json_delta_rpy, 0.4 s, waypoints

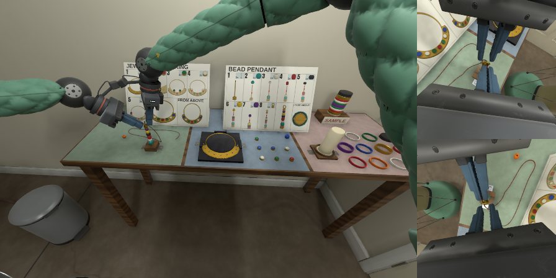R 619 305 140, -13 22 -97, 86 52 0, 14. L 598 337 133, 29 -64 -71, -91 -41 0, 3. Head 7 41. Camera 144 17 488, 75 9 -66, 12 -99 0

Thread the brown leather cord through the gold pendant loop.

{"right": {"position": {"x": 0.6, "y": -0.8, "z": 2.3}, "rotation": {"roll": 0.0, "pitch": -0.1, "yaw": 0.0}, "grip": 0.15}, "left": {"position": {"x": -0.1, "y": 0.2, "z": 0.1}, "rotation": {"roll": 0.0, "pitch": -0.1, "yaw": 0.0}, "grip": 0.06}}
